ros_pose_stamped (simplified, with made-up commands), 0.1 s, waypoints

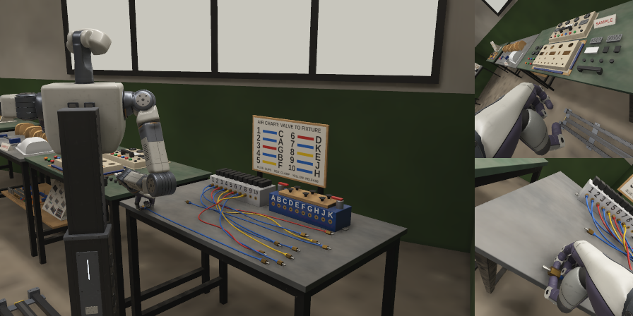R 293 -191 -7, 8 6 -99, 58 -81 0, 2, tips 18 34 104, 20 57 106, 6 43 72, -10 40 64, -21 39 58. L 501 254 317, 0 0 -100, -100 0 0, 15, tips 17 -25 106, 17 -68 107, 6 -44 74, -10 -40 66, -21 -39 60. Base. Camera -1789 -329 728, 96 -15 -22, -15 -99 0
right_pose: {position: {x: 0.2930, y: -0.1913, z: -0.0066}, orientation: {x: -0.951, y: -0.304, z: -0.050, w: 0.017}}
right_gripper: {position: 0.0018}
right_thumb: {thumb_x: 0.0178, thumb_y: 0.0336, thumb_z: 0.1044}
right_index: {index_x: 0.0200, index_y: 0.0573, index_z: 0.1055}
right_middle: {middle_x: 0.0063, middle_y: 0.0435, middle_z: 0.0720}
right_ring: {ring_x: -0.0100, ring_y: 0.0405, ring_z: 0.0643}
right_little: {little_x: -0.0211, little_y: 0.0393, little_z: 0.0580}
left_pose: {position: {x: 0.5014, y: 0.2537, z: 0.3168}, orientation: {x: 0.707, y: -0.707, z: 0.000, w: 0.000}}
left_gripper: {position: 0.0155}
left_thumb: {thumb_x: 0.0170, thumb_y: -0.0254, thumb_z: 0.1063}
left_index: {index_x: 0.0172, index_y: -0.0683, index_z: 0.1074}
left_middle: {middle_x: 0.0065, middle_y: -0.0435, middle_z: 0.0745}
left_ring: {ring_x: -0.0100, ring_y: -0.0398, ring_z: 0.0662}
left_little: {little_x: -0.0209, little_y: -0.0387, little_z: 0.0595}
base: {forward: 0.0000, left: 0.0000, turn_left: 0.000}

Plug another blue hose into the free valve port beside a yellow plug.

right_pose: {position: {x: 0.2930, y: -0.1923, z: -0.0085}, orientation: {x: -0.951, y: -0.304, z: -0.048, w: 0.016}}
right_gripper: {position: 0.0000}
right_thumb: {thumb_x: 0.0218, thumb_y: 0.0596, thumb_z: 0.0894}
right_index: {index_x: 0.0240, index_y: 0.0353, index_z: 0.0905}
right_middle: {middle_x: 0.0063, middle_y: 0.0435, middle_z: 0.0690}
right_ring: {ring_x: -0.0100, ring_y: 0.0405, ring_z: 0.0613}
right_little: {little_x: -0.0204, little_y: 0.0393, little_z: 0.0560}
left_pose: {position: {x: 0.5017, y: 0.2535, z: 0.3169}, orientation: {x: 0.707, y: -0.707, z: 0.000, w: 0.000}}
left_gripper: {position: 0.0161}
left_thumb: {thumb_x: 0.0164, thumb_y: -0.0246, thumb_z: 0.1063}
left_index: {index_x: 0.0170, index_y: -0.0687, index_z: 0.1070}
left_middle: {middle_x: 0.0065, middle_y: -0.0435, middle_z: 0.0746}
left_ring: {ring_x: -0.0100, ring_y: -0.0397, ring_z: 0.0662}
left_little: {little_x: -0.0206, little_y: -0.0388, little_z: 0.0596}
base: {forward: 0.0001, left: 0.0001, turn_left: 0.000}
